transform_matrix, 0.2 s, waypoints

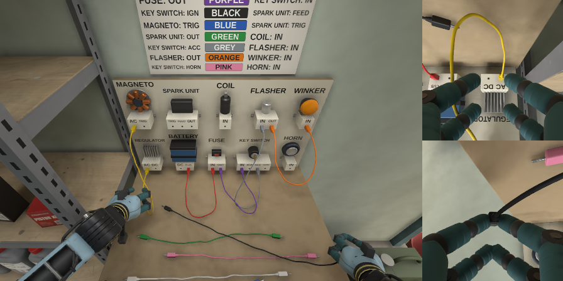R 376 -380 906, 74 -27 -62, 33 94 0, 5, tips 19 -9 129, 19 12 130, -19 4 130, -19 -5 130. L 509 237 939, 79 0 -62, 0 100 0, 23, tips 19 19 131, 19 -20 131, -19 -20 131, -19 20 131. Base. Head 0 41. Camera 135 -1 1501, 76 0 -66, 0 -100 0
right matrix: -0.584 0.335 0.740 0.376 0.204 0.942 -0.265 -0.380 -0.786 -0.004 -0.618 0.906; gripper: 0.005; thumb: 0.019 -0.009 0.129; index: 0.019 0.012 0.130; middle: -0.019 0.004 0.130; ring: -0.019 -0.005 0.130
left matrix: -0.617 0.003 0.787 0.509 0.001 1.000 -0.002 0.237 -0.787 -0.001 -0.617 0.939; gripper: 0.023; thumb: 0.019 0.019 0.131; index: 0.019 -0.020 0.131; middle: -0.019 -0.020 0.131; ring: -0.019 0.020 0.131
base: 0.000 0.000 0.000
head: 0.001 0.714

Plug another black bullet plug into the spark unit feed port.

right matrix: -0.598 0.261 0.758 0.379 0.158 0.965 -0.207 -0.384 -0.785 -0.005 -0.619 0.908; gripper: 0.000; thumb: 0.018 0.019 0.111; index: 0.019 -0.030 0.095; middle: -0.019 -0.035 0.093; ring: -0.019 0.035 0.093
left matrix: -0.618 0.002 0.787 0.509 0.000 1.000 -0.002 0.237 -0.787 -0.001 -0.618 0.938; thumb: 0.019 0.020 0.131; index: 0.019 -0.021 0.131; ring: -0.019 0.021 0.131
head: 0.003 0.713
